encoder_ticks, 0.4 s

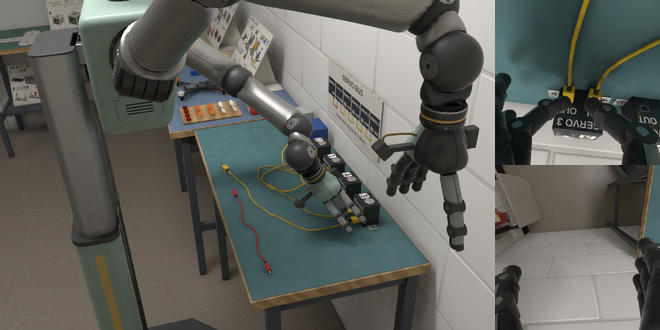R joints -20 132 -5 83 -65 42 9, 458 -614 432, 0 0 -100, 0 100 0, 126, tips 0 -75 145, 23 74 147, 0 74 147, -23 74 147. L joints 49 5 -84 77 -44 -65 38, 554 -84 55, 54 -2 -84, -4 100 -5, 15, tips 0 18 144, 23 -79 145, 0 -15 145, -23 -80 144. Torso joints 871. Base. Camera 72 -1166 888, 17 85 -50, 97 -23 -6
1820,3551,1996,2989,1311,2531,2148,126,0,-75,145,23,74,147,0,74,147,-23,74,147,2602,2109,1094,2920,1553,1304,2481,15,0,18,144,23,-79,145,0,-15,145,-23,-80,144,871,0,0,2048

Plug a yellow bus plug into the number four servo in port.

1818,3551,1996,2987,1312,2532,2147,126,0,-75,145,23,74,147,0,74,147,-23,74,147,2460,2165,1238,3042,1469,1094,2594,20,0,19,145,23,-101,131,0,-18,147,-23,-100,132,871,0,0,2048
